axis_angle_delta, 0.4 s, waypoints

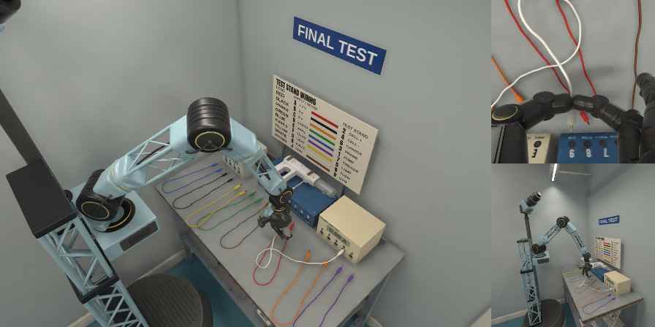R 585 -332 97, 2 0 -100, 11 99 0, 0, tips 0 -12 159, 30 96 176, 0 8 161, -30 96 176. Camera -34 -910 1326, 45 56 -69, 76 -65 -4

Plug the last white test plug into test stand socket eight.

position: 7.7 2.6 -2.4; rotation: 0.05 0.09 0.99 5.4; thumb: 0.0 0.9 -0.5; index: 0.0 0.0 0.0; middle: 0.0 -1.4 -0.8; ring: 0.0 -0.1 0.1
